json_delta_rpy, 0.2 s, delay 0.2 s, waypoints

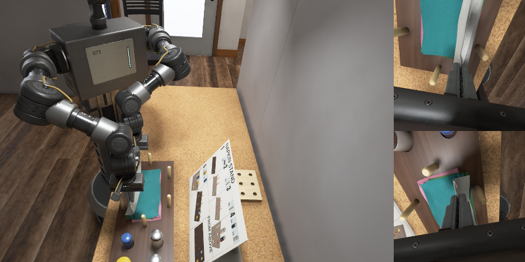R 601 -219 140, 0 0 -100, -61 -80 0, 2. L 440 -97 140, 0 0 -100, -60 -80 0, 2. Base. Camera 1126 -419 934, -54 53 -65, 66 75 6

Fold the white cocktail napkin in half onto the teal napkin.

{"right": {"position": {"x": 10.8, "y": 15.2, "z": -16.5}, "rotation": {"roll": -0.1, "pitch": -0.2, "yaw": -0.4}, "grip": 0.01}, "left": {"position": {"x": 11.2, "y": 14.1, "z": -16.2}, "rotation": {"roll": -0.1, "pitch": 0.1, "yaw": -1.1}, "grip": 0.00}, "base": {"forward": 0.0, "left": 0.0, "turn_left": -0.1}}
